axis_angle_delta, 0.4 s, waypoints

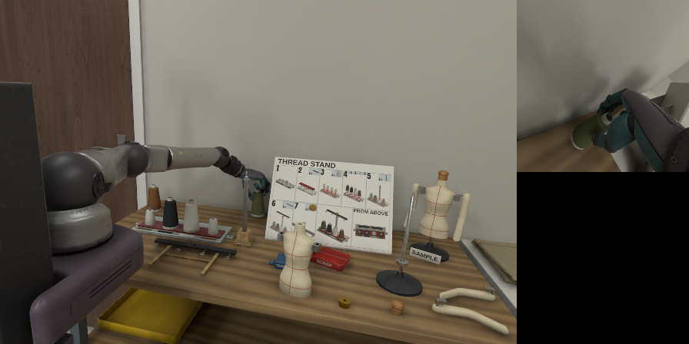R 829 -168 96, 18 -23 -96, 59 -75 30, 35, tips 15 18 124, 24 68 125, 7 70 124, -10 40 63, -21 39 57. Base. Camera -409 -461 507, 94 23 -24, 24 -97 5

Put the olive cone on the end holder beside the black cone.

position: -4.1 7.4 4.1; rotation: 0.02 -0.02 1.00 13.0; gripper: 1.9; thumb: 0.2 2.5 -0.6; index: -0.2 -1.3 -0.3; middle: -0.1 -1.1 -0.3; ring: 0.0 0.1 -0.5; little: 0.0 0.0 -0.4
base: 0.0 0.0 0.0
